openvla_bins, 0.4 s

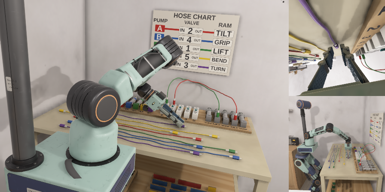R 169 124 1181, 74 67 -4, 29 -27 92, 24. Camera 1295, 7 -95 -31

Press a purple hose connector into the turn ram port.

128 132 129 127 127 128 44
